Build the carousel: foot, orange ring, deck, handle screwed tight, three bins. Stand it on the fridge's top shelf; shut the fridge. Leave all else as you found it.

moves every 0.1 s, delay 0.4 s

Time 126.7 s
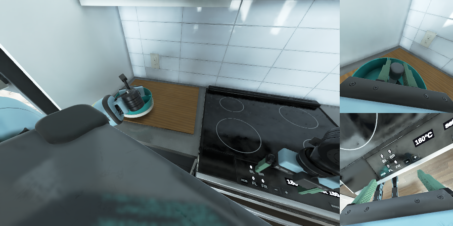C545 R592611277500600500584500446110e629576213 L449592391470530591595500532030e396593311 E532545

L529497485500507500500
L522497489500506500500
L514497492501504500500
L507498496
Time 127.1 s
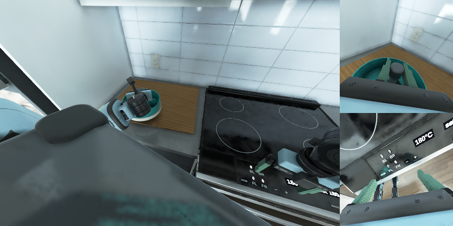C545 R592611277500600500584500446110e629576213 L462591384479530593598500522030e402597312 E532545

hold
hold
hold
B498501501
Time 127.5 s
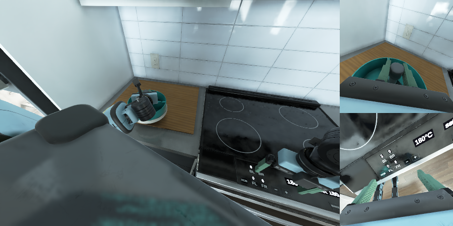C545 R592611277500600500584500446110e629576213 L471591379486529595599500514030e406600314 E532545

B491503505
B481506510
B470509516
B460512521
B452514525
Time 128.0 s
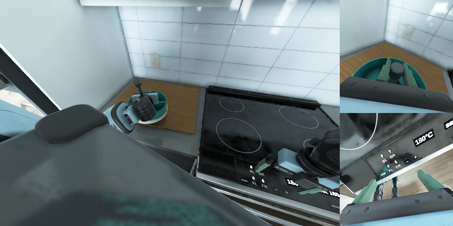C545 R592612277500600500584500446110e629576212 L471591379486529595599500514030e407600314 E532545

B446516528
B441518531
B438519533
L499498498 B436519534
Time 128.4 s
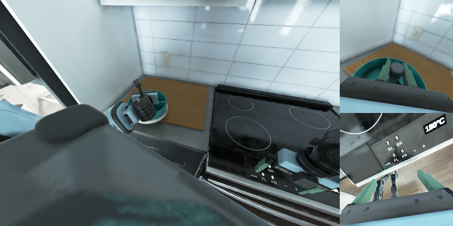C545 R592612277500600500584500446110e631576213 L471591380486529595599500514030e409600316 E532545

B434519535
B435518534
B439517532
B444516530
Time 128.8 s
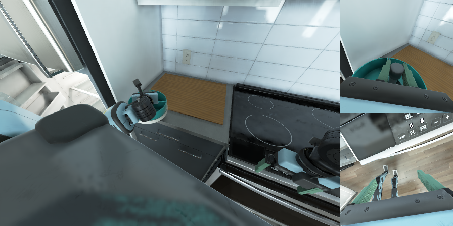C545 R592611277500600500584500446110e632576213 L471591380486529595599500514030e411600317 E532545

B450515527
B458513523
B466511518
B475508513
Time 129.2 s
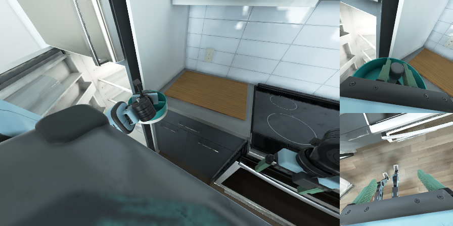C545 R592611277500600500584500446110e632576213 L471591380486529595599500514030e411600317 E532545

B485505508
hold
hold
B500500500
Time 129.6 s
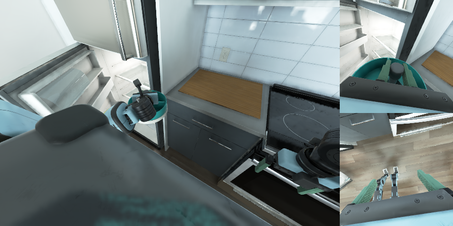C545 R592611277500600500584500446110e631576213 L471591380486529595599500514030e409600315 E532545

hold
hold
hold
hold
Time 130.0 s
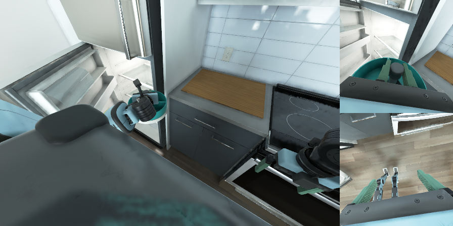C545 R592611277500600500584500446110e629576212 L471591379486529595599500514030e406600313 E532545

hold
hold
L496500503
L493502509500501500500
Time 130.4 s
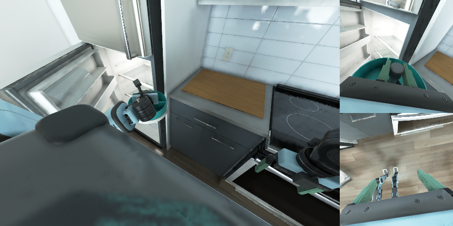C545 R592611277500600500584500446110e629576213 L471591380486529595599500514030e407600314 E532545

L487506518
L482509525500501501500
L478511531500502501500
L477512533
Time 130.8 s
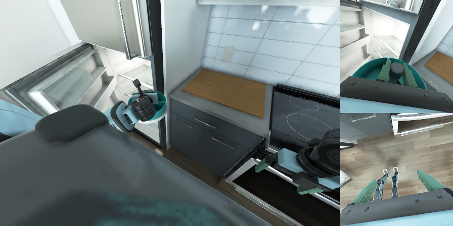C545 R592611277500600500584500446110e629576213 L470591381486529595599500514030e406600314 E532545

L476512533500501500500
L476512533500502501500
L476512533
L476512533499502500500
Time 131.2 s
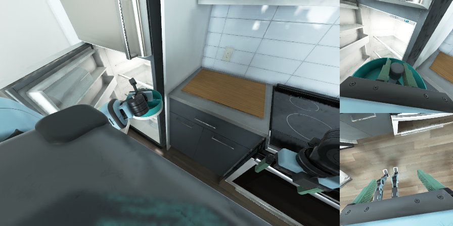C545 R592611277500600500584500446110e629576213 L462597393489529595599500512030e399595312 E532545

L476513534
L475512534500501501500
L475512534500501501500
L476512533500502500500
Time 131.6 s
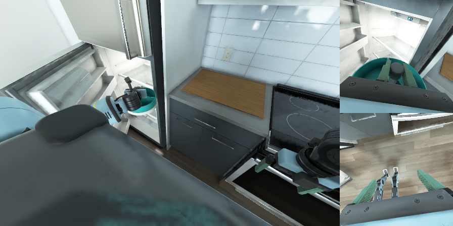C545 R592611277500600500584500446110e629576213 L452603407491529595600500509030e394590311 E532545

L476512533499502500500
L476512533
L477511532500501500500
L480510528500502500500
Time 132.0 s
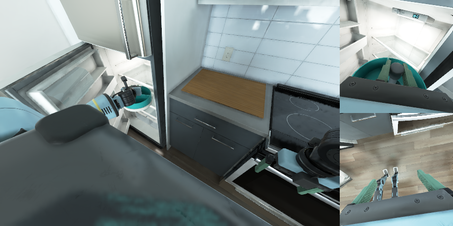C545 R592611277500600500584500446110e629576212 L442609423493529596600500507030e393588312 E532545

L485507520
L490502513
L496500505
hold
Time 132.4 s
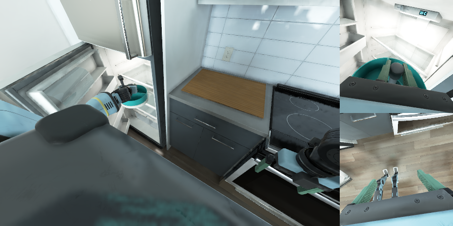C545 R592611277500600500584500446110e629576212 L432616437496529596600500504030e398589316 E532545

hold
hold
hold
hold
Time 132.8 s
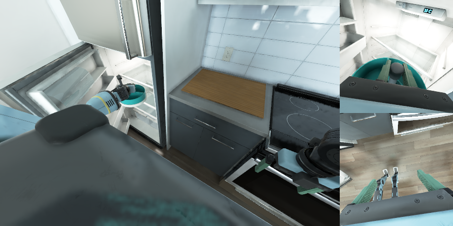C545 R592611277500600500584500446110e629576212 L428618442496529596600500504030e401589319 E532545

hold
L500496499
hold
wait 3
B503503498
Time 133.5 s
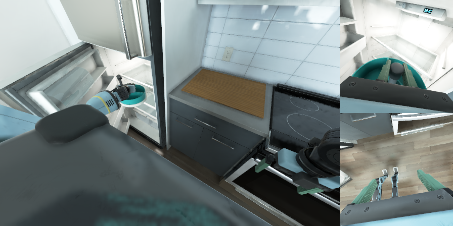C545 R592611277500600500584500446110e629576212 L428617442496529596600500504030e401589319 E532545

B510508495
B517514492
B524519489
B530524485
L501498501 B536527483
B540531481
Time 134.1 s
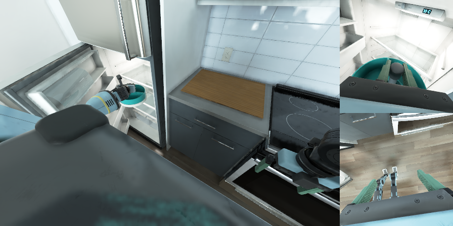C545 R592611278500600500584500446110e629576214 L428617442496529596600500504030e401589320 E532545

B543533480
B544534478
B546535478
B545535478
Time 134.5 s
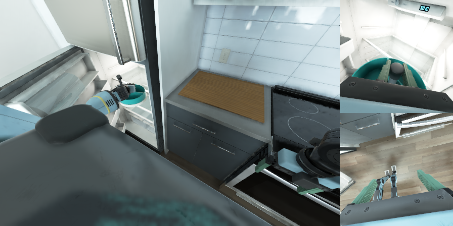C545 R592611277500600500584500446110e629576213 L428617442496529596600500504030e401589319 E532545

B544534479
B541532480
B538530481
B533526484
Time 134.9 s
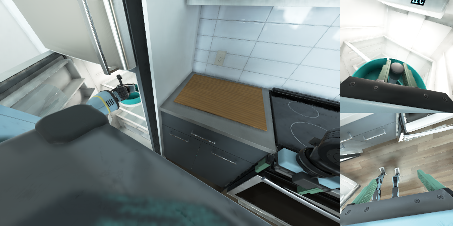C545 R592611277500600500584500446110e629576213 L428617442496529596600500504030e401589319 E532545

B527521487
B521516490
B514511493
B507506496
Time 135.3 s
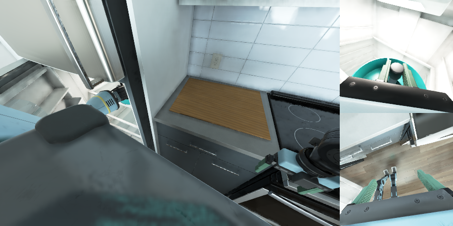C545 R592611277500600500584500446110e629576212 L428617442496529596600500504030e401589318 E532545

hold
hold
hold
hold
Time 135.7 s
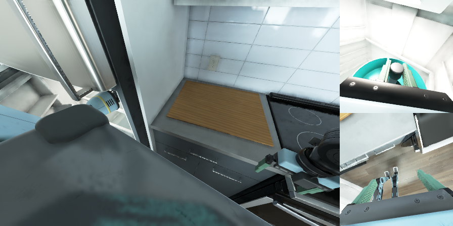C545 R592611277500600500584500446110e629576212 L428618442496529596600500504030e401589318 E532545

hold
hold
hold
hold
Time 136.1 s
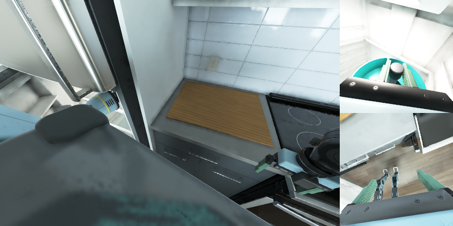C545 R592611277500600500584500446110e629576213 L428617442496529596600500504030e401588319 E532545

hold
L500498500500500500507
L502501503
L504503506
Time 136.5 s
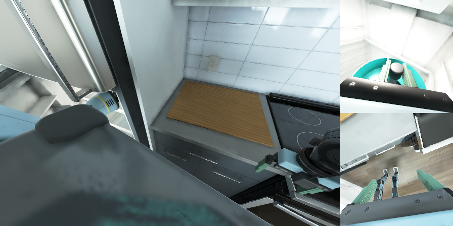C545 R592611277500600500584500446110e629576212 L428617442496529596600500504030e401589319 E532545

L504506506
L502506504
L501507501
L500506500
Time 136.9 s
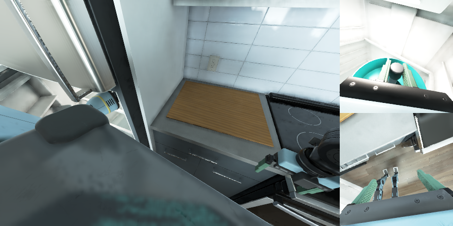C545 R592611277500600500584500446110e629576213 L428618443496529596600500504030e402589319 E532545

L500504499
L501503499
hold
hold
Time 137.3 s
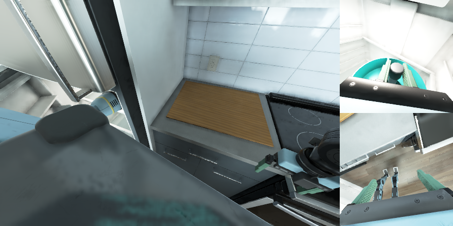C545 R592611277500600500584500446110e629576212 L430621445497529596600500504030e406591320 E532545

hold
hold
L501502499500500500534
L501500499
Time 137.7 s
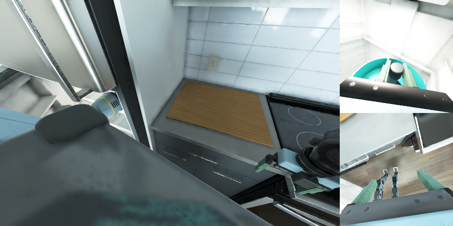C545 R592612277500600500584500446110e629576213 L429622446496529596600500504030e407592321 E532545

hold
hold
hold
L500499499
L500498493
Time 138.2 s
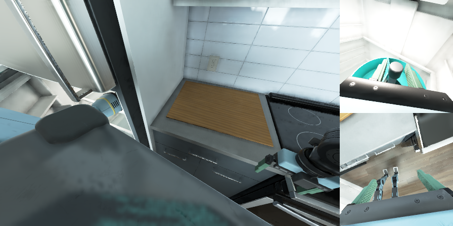C545 R592612277500600500584500446110e629576213 L430622445497529596600500504055e407592321 E532545

L501497485
L501497477
L501496473
L501497473
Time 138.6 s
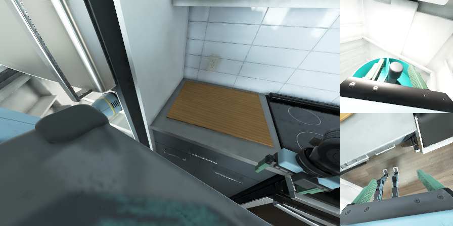C545 R592612277500600500584500446110e629576213 L430622445496529596600500504064e406592321 E532545

L501497479
L501498489
L501499496
hold
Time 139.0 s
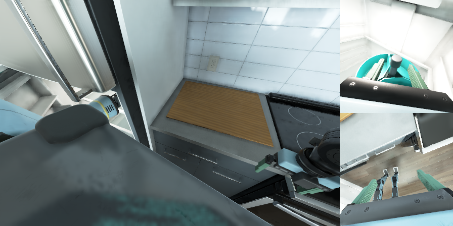C545 R592611277500600500584500446110e629576213 L430621435496529596600500504064e399591315 E532545

hold
hold
hold
L500500501
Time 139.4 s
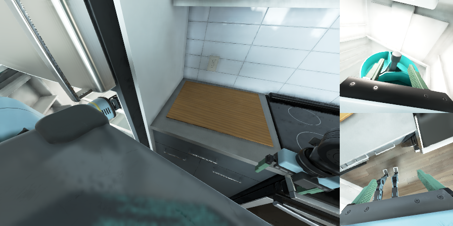C545 R592611277500600500584500446110e629576213 L430621430496529596600500504064e394590312 E532545

L499501501
hold
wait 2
B499498503
B496494511
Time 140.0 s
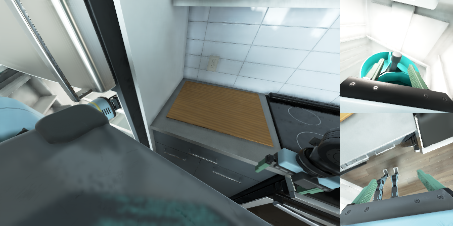C545 R592611277500600500584500446110e629576213 L430621430496529596600500504064e394590312 E532545

B492488523
B488481536
B484475546
B481470554
B479467561
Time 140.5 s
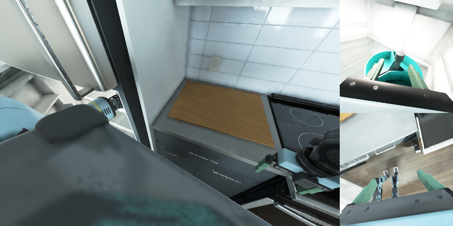C545 R592611277500600500584500446110e629576212 L430621430496529596600500504064e395590313 E532545

B479465565
B479463567
B479464567
B479466563
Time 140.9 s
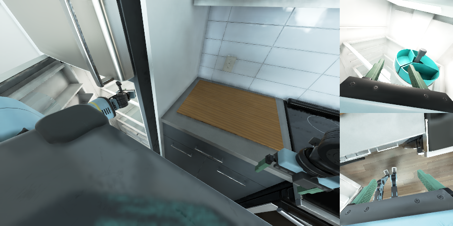C545 R592611277500600500584500446110e628576212 L430621430496529596600500504064e395590316 E532545

B481470556
B484474548
B487479539
B491485528
